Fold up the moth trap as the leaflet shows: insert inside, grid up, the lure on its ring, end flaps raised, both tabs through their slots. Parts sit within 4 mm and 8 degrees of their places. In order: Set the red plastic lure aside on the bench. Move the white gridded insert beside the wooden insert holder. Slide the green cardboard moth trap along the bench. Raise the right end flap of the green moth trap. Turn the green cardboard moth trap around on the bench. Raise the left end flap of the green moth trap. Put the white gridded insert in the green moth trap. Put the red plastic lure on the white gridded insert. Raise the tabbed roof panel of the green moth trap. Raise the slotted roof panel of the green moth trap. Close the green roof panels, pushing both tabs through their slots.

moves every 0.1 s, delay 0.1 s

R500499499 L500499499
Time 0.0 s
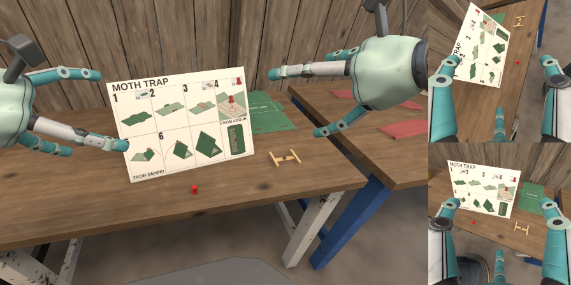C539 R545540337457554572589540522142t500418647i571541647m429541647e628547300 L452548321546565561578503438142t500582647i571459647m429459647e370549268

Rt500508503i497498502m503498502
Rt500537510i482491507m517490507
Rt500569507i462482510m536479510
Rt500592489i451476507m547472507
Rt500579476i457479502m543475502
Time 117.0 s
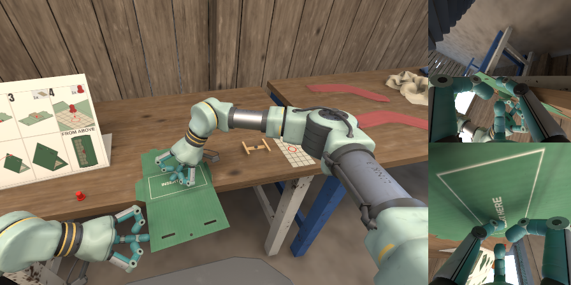C539 R471624357453587485470468410011t500502645i517509608m483510608e562565336 L461626311566567533426565519010t500500647i517491609m483491608e370595245

Rt500493504 L540498500e522518531
Rt500493504 L544498504e528519537
L549498508e535521542
Rt500492504 L552497514e541520546
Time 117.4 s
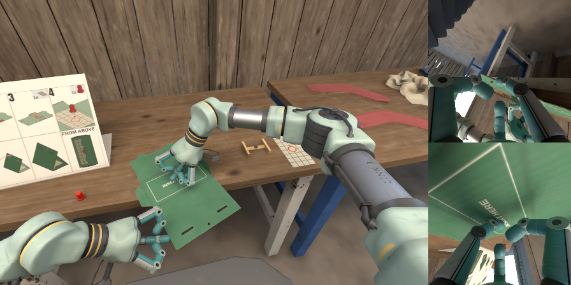C539 R471624357453587485470468410010t500501646i517509608m483510608e562565337 L474626311567567533426565518010t500500647i517491609m483491608e377601255

L553497519e545517547
L550497522t500499500e544512544
R501502498500500500500t500492504 L545498525e542508539
Rt500493504 L538499526e537504534
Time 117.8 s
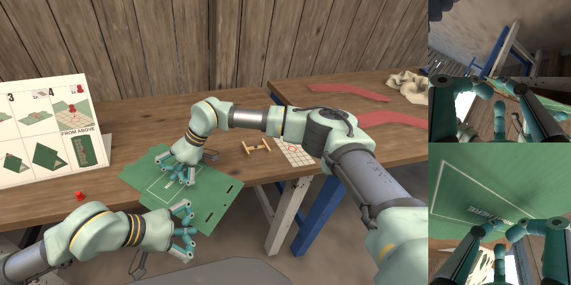C539 R471624357453587485470468410010t500500646i517509608m483510608e562565336 L491625316567567533426565518010t500500647i517491609m483491608e391607269

L534499528t500499499
L532499533
L532498538
L530498541
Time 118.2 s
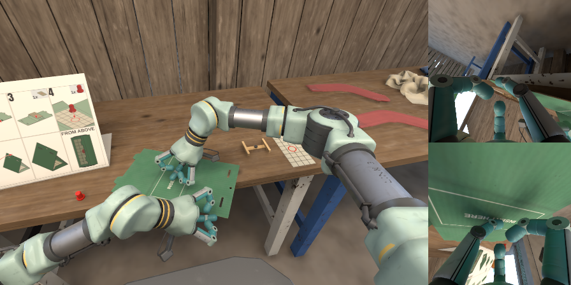C539 R471623357452587485471468410010t500500647i517509608m483510608e562565336 L503625326566567533426565518010t500499646i517491609m483491608e403608280

L526498540
L519499534
L514499525t500501500
L508499515t500501501
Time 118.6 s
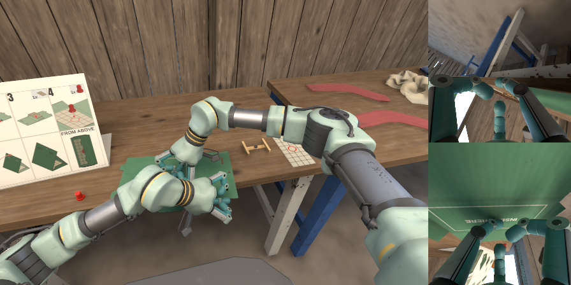C540 R470623357452587485471468410010t500499647i517509608m483510608e562565336 L512625338567567533426565518010t500499646i517491609m483491608e413606288

hold
hold
Rt500494503 Lt500501501
hold
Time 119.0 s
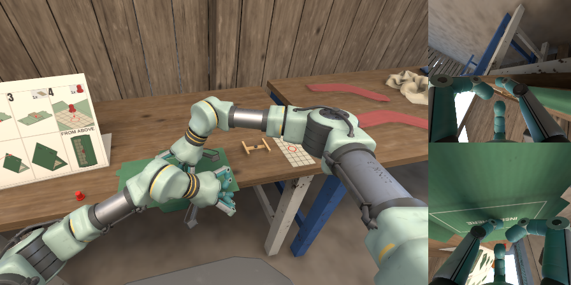C539 R470623357452586485471468410010t500499647i517509608m483510608e562565336 L514625342566567533426564518010t500500647i517491609m483491608e416606290

Lt500501500
Rt500495503 L497499494
R501504498 L492499484
L481499474500499500500e477502486
L468498467500497500500
L456498467500494500500
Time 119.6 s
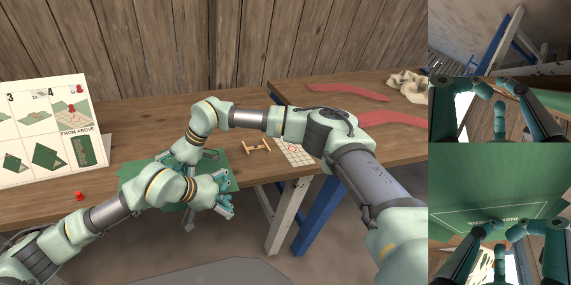C540 R470624357452586485471468410010t500501646i517509608m483510608e562565336 L511625339566567534426564518010t500500647i517491609m483491608e413606288

L447499471500492500500
Rt500493504 L442500476500491500500
L440500480500490500500e452496457
L444503483500490500500e457494457
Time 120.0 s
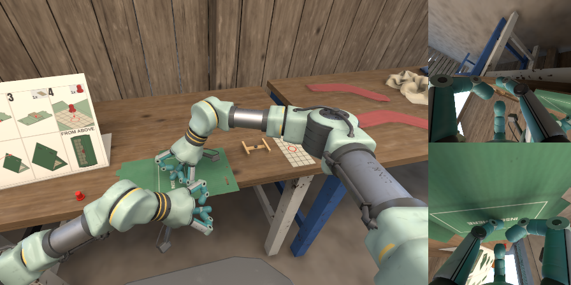C539 R470623358452586485471468410010t500501647i517509608m483510608e562565336 L496625329563567539425564512010t500500647i517491609m483491608e399608277

L453508487500492500500
L465512495500494500500
Rt500493503 L478514506
L486510514
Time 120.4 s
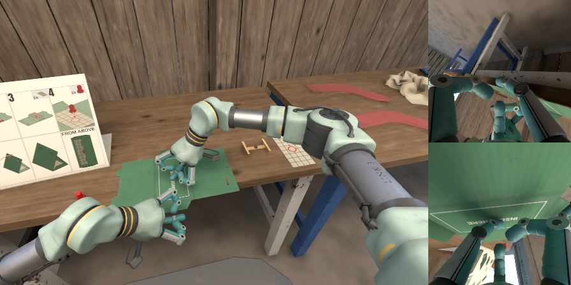C539 R471624358452587485471468410010t500500647i517509608m483510608e562565337 L479628325559567545424565505010t500500647i517491609m483491608e387607264

L491504519
L494496515
R501504497 L497489508
L499485503
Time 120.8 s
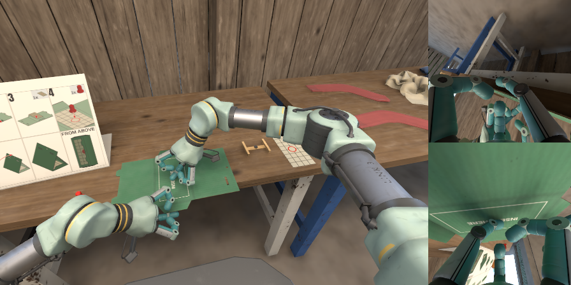C539 R471624358452587485471468410010t500501646i517509608m483510608e562565336 L475630330559567546424565504010t500500647i517491609m483491608e386606262

L500483501t500499500
L499482503
L499482507
Rt500492504 L498485510
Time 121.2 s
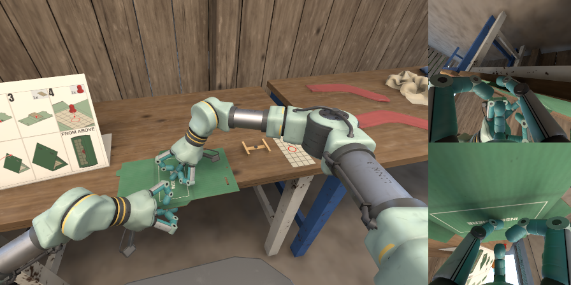C539 R471624358452587485471468410010t500500646i517509608m483510608e562565336 L475626331559567546424565504011t500502648i517491609m483491608e385604265

L497489513t500497498
L497494514e501492510
L497498514t500497498
L498501511
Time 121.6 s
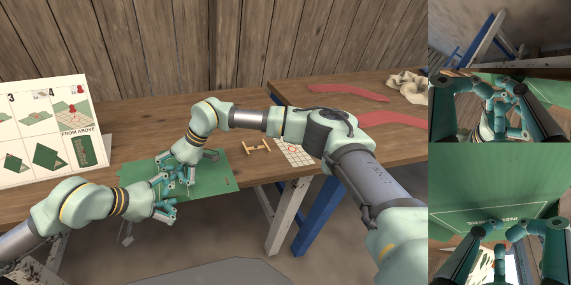C539 R471624358452587485471468410010t500500647i517509608m483510608e562565337 L474622335559567546424565504010t500499646i517491609m483491608e385602268

L498502508t500501501
hold
Lt500503502
hold
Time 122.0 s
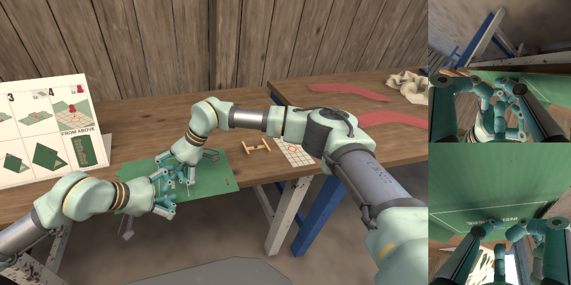C539 R470624358452586485471468410010t500500647i517509608m483510608e562565336 L473622338559567546424564504011t500497645i517491609m483491608e386601269

Lt500503501
Lt500503501
hold
Lt500503502
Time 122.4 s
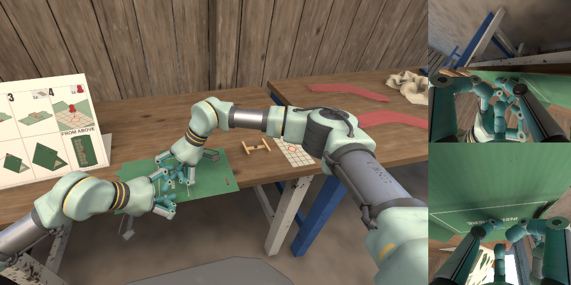C539 R470624358452586485471468410010t500500647i517509608m483510608e562565336 L473622338559567546424564504011t500498646i517491609m483491608e386601269

Lt500503502
Lt500503502
Lt500503501
hold
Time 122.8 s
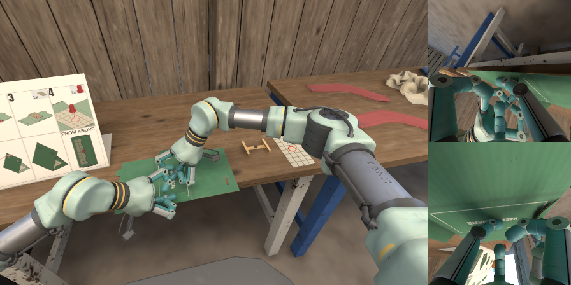C539 R470624358452586485471468410010t500500647i517509608m483510608e562565336 L473622338559567546424564504010t500500647i517491609m483491608e386601269

hold
hold
hold
hold
